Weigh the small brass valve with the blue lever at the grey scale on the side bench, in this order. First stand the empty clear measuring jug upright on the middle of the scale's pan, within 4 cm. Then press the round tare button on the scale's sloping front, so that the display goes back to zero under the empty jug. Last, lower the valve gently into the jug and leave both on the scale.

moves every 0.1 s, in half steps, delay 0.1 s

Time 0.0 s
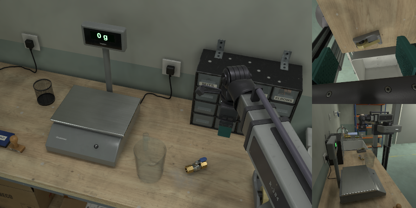C543 R558714453500600500528500596094e563665428

hold
B505500500
B517500500
B533500500
B546500500
B554500501
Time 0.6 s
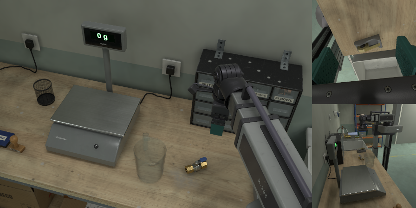C543 R550714455500600500528500596094e556665430

B554500501
B549500500
B537500500
B521500500
hold
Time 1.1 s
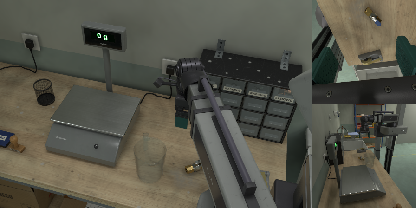C543 R524714462500600500528500596094e530665437

hold
hold
hold
hold
hold
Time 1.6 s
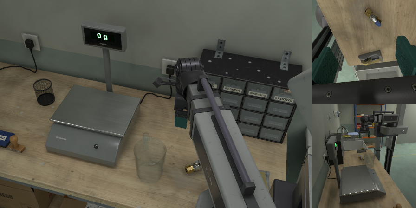C543 R525714462500600500528500596094e529665438

hold
R500502500
R500512500e500510500
R500524500e500524500
R500538500e500538500
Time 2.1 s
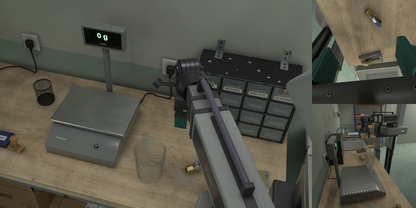C543 R525715462500600500528500596094e529666438

R500552500e500544500
R500564500e500550500
R500562500e500550500
R500564500e500548500
R500562500e500548500
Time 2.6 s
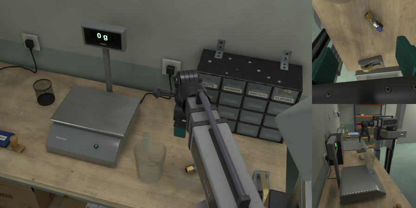C543 R525727462500600500528500596094e529677438

R500562500e500548500
R500560500e500548500
R500564500e500548500
R500562500e500548500
R500562500e500548500
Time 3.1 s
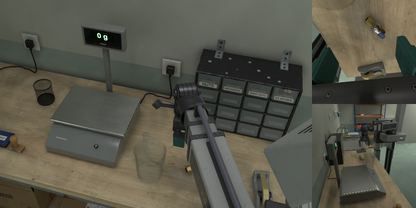C543 R525739462500600500528500596094e529689438

R500562500e500548500
R500556500e500548500
R500546500e500546500
R500528500e500528500
hold
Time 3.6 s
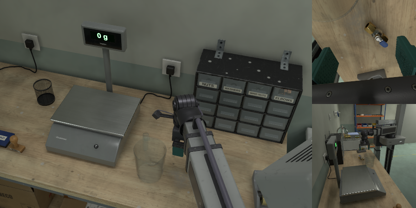C543 R525751462500600500528500596094e529702438

R500498500
hold
hold
hold
R494500501500512500460
R486500503498528501460
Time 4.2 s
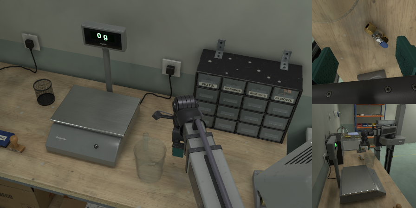C543 R525751462500600500528500596094e529703438

R477500503496542502460
R471500504496552502500
R468500503496556502500
R469500505496556502460
R469500505497556504462
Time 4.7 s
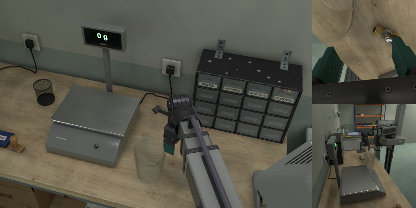C543 R519751463499600498560502580078e525703439

R469500505497556504500
R469500505497556504500
R471500504497554504500
R475500504499544503500
R483500502499532503500
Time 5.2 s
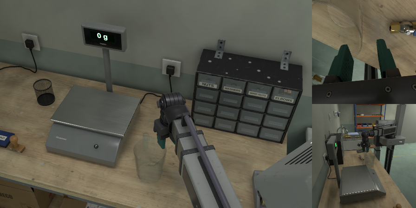C543 R512751464495600497590506543040e520703441

R492500502
R496500502501506502500
hold
hold
hold
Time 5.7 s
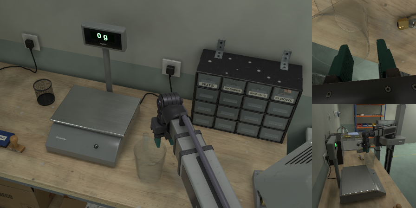C543 R509751465494600498595507529040e519703441

R502504499
R502518499e500518500
R500536500e500534500
R500552500e498546501
R500556500e498550501
R500552500e500550500
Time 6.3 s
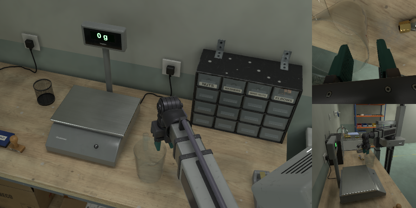C543 R509757465494600498595507529040e519708441

R500542500e500542500
hold
hold
hold
hold
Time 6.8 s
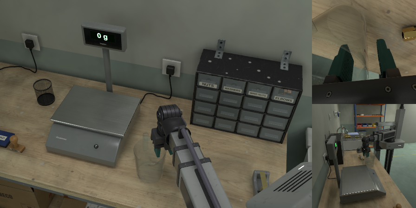C543 R509765465493600498595507529040e519716441

hold
R500500500500500500460
hold
hold
hold
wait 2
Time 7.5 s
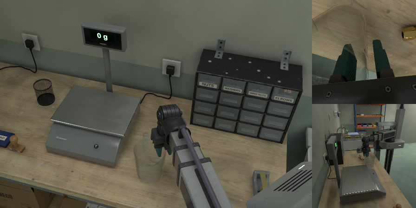C543 R509765465494600498595507529025e519716441

hold
hold
hold
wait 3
R500498500
R500486500e498486501
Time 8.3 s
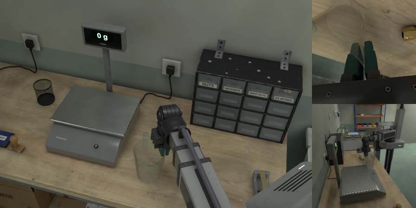C543 R509765465493600498595507529007e519716441

R500472500e500472500
R500454500e501460502
R500442500e501454502
R500436500e501450502
R500438500e501452502
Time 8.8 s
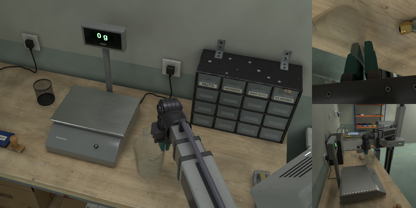C543 R509756465494600498595507529007e519709441

R500438500e501452502
R500438500e500452500
R500438500e500452500
R500438500e500452500
R500438500e500452500
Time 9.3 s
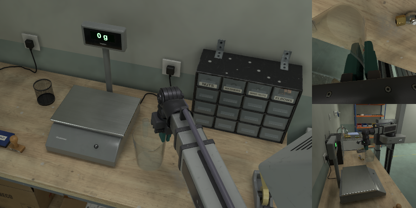C543 R509744465493600498595507529007e519697441

R500446500e500452500
R499458498e500460500
hold
hold
hold
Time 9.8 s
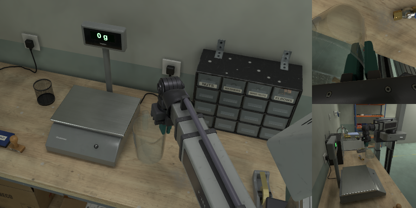C543 R509735464494600498595506529007e519686441

hold
hold
R482500521
R461500545
R440500572
R429500584
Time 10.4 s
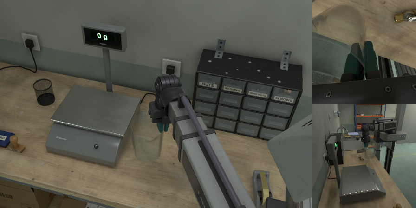C543 R506735468494600498595506529007e516686445

R423500590499500503500
R419500592
R419500592
R419500592
R422500593
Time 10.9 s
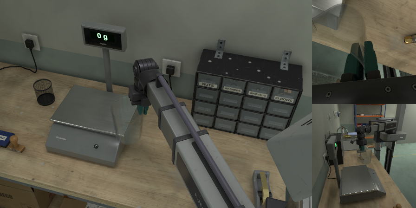C543 R487735490493600497595507529007e499686468

R422500593
R420500594
R419500592
R419500592
R424500587
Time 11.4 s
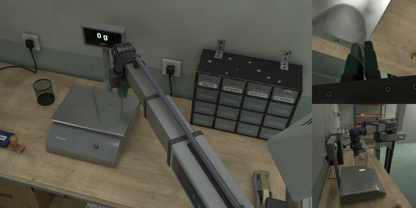C543 R468735513493600497595507529007e481686491

R439500573
R456500550
R477498525
hold
R501500502
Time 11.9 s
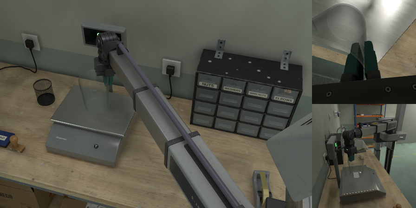C543 R454735528493600498595507529007e468686507

hold
R500500500
hold
R500500500
R500502500
R500506500
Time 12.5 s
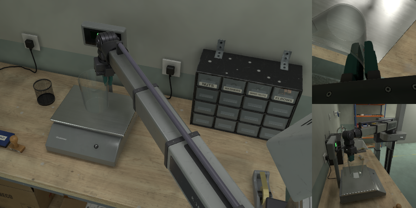C543 R454735529493600498595507529007e468686507

R500508500
R500508500
R500508500
R500510500
R500510500
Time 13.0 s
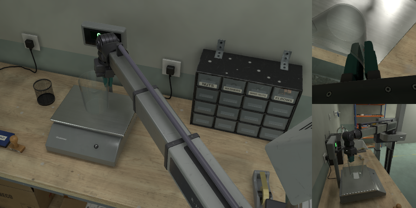C543 R454737529493600498595507529007e468688507

R500510500
R500508500
R500508500
R500508500
R498498501e500498500
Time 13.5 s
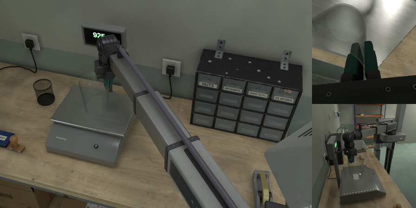C543 R454739528492600498595508529007e468690507

R498498501e497496499
hold
hold
hold
R499502503500500500521
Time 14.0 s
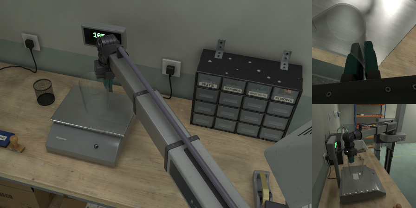C543 R454738528493600498595507529007e468690507

hold
hold
hold
hold
hold
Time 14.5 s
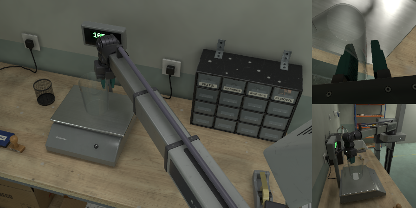C543 R454739529493600498595507529028e468690507

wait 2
R500494500
R500482500e500482500
R500464500e500466500
R500452500e500454500
R499448498e500450500
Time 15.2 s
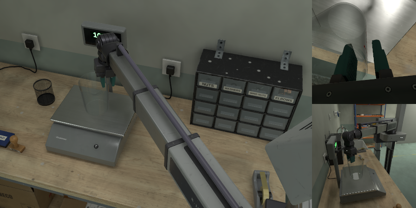C543 R454736529493600498595507529028e468687507

R499458498e500458500
R500474500e500474500
hold
hold
hold
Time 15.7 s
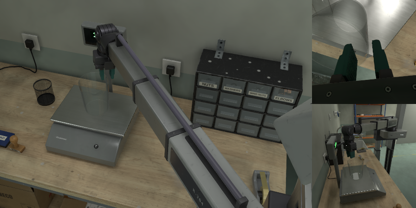C543 R454727529493600498595507529028e468678507

hold
R493500470500510500472
R487500437501520497500
R479500400500530496500
R475500382500536496500
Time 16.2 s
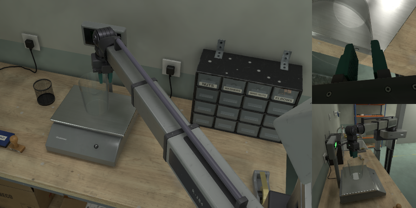C543 R452727521494600499598506521020e467678502

R472500373500540496500
R471500371500542496500
R471500371500542496500
R473500374500540496500
R479500396498532496500
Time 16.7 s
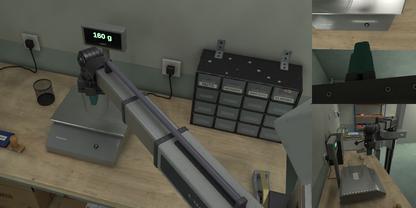C543 R446727490498600501599502486000e461678472

R486500426498522496500
R492500463497512499500
hold
hold
R500500500
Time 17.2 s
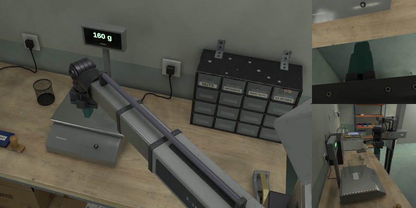C543 R443727477500600500596500472000e459678457

hold
R500504500
R500512500e498512501
R500522500e498522501
R500534500e498534501
R500546500e498542501
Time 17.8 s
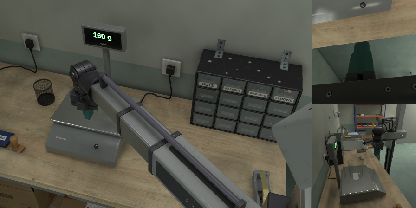C543 R443730476499600500596500473000e459681457

R500558500e498548501
R500564500e498550501
R500562500e498548501
R500562500e498548501
R500562500e498548501
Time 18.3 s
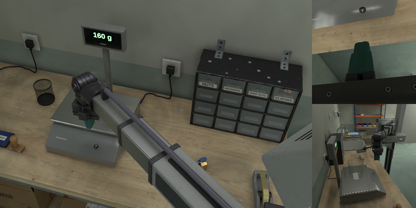C543 R443742476499600500596500473000e459692457

R500564500e498548501
R500562500e498548501
R500562500e498548501
R500562500e498548501
R500562500e498548501
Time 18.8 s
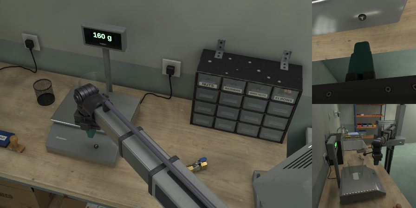C543 R443755476499600500596500473000e459705457

R500562500e498548501
R500562500e498548501
R500562500e498548501
R500560500e498548501
R500554500e498548501
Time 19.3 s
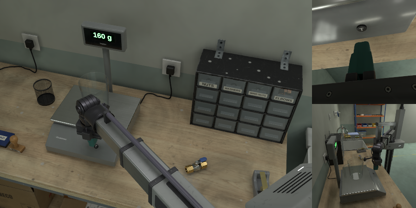C543 R443767476499600500596500473000e459717457

R501544502e498544501
R501528502e498528501
R500510500
hold
hold
hold
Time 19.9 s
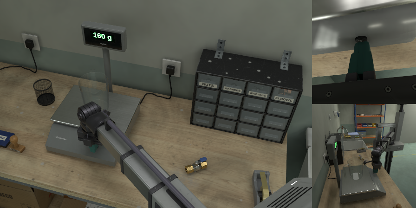C543 R443775476499600500596500473000e459726457

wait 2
R500502500
R500506500
R500508500
R500508500
R500508500
R500508500
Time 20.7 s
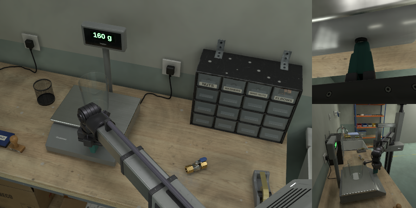C543 R443776476499600500596500473000e459727457

R500508500
R500500500
R499500503
hold
hold
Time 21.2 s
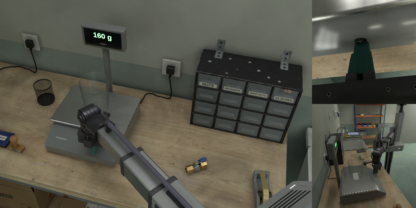C543 R443776476500600500596500473000e459728456

hold
R500500473500496500500
R503500444500490500500
R517500437498472501500
R535500450496454500500
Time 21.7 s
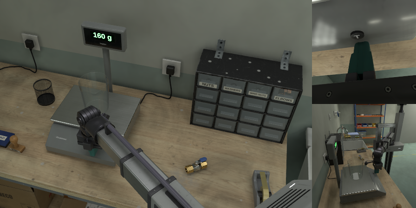C543 R443776471500600500597500475000e459728452

R544500463494440501500
R548500471493438499540
R550500474493438499540
R550500479495438498540
R550500479495438498540
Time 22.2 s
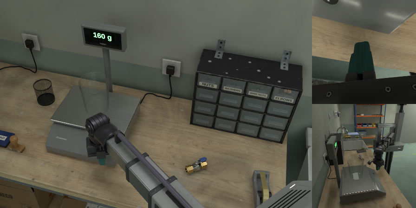C543 R453776462500600495598501522000e468728444

R551500480494438497540
R552500482495438496536
R551500485495438496500
R550500483495438494500
R551498485496438493500
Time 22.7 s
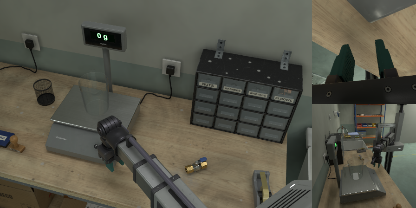C543 R466776457506600493573501569041e477728440

R554498487495438491500
R556496486495440491500
R559496487495440487500
R562496488496440484500
R566494493498442479500
